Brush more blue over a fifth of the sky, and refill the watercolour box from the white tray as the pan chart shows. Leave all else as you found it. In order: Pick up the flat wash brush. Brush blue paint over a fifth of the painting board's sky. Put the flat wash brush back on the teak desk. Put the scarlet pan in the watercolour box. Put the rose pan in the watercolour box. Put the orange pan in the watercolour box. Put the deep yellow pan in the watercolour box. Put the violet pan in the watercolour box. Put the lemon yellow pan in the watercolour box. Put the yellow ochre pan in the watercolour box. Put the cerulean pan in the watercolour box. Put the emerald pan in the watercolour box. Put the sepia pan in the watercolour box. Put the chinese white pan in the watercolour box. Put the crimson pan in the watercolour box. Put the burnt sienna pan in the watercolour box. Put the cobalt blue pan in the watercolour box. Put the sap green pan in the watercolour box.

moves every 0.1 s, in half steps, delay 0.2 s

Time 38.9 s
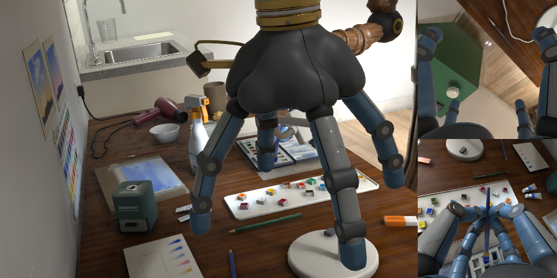C520 R527599523481563424426542553008t500486677i514502677m502514677r487498676e631557630 L514558363500600500478500598195t500610679i610500679m500390679r390500679e542497463

R525498502t504518488
R509498503t504518488i475485481
R496500503t504518488
R496500503t504518488
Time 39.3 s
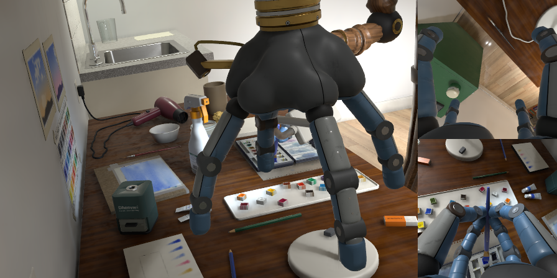C520 R527599523481563424426542553008t500486677i514502677m502514677r487498676e630557630 L514558363500600500478500598195t500610679i610500679m500390679r390500679e542497463

Rt504518488
Rt504518488
Rt504518488
R500490502t504518488
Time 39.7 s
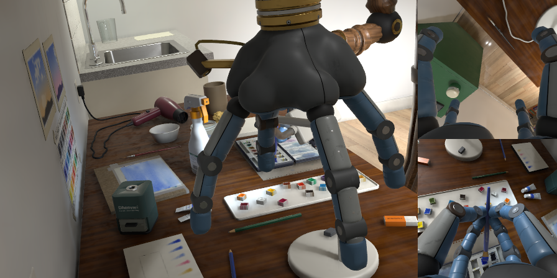C520 R526599523481563424426542553008t500486677i514502677m502514677r487498676e630558629 L514558363500600500478500598195t500610679i610500679m500390679r390500679e542497463

R500472502t504518488
R494454511t504518488i475484482
R484440525t504518488
R468438542500498498500t504518488
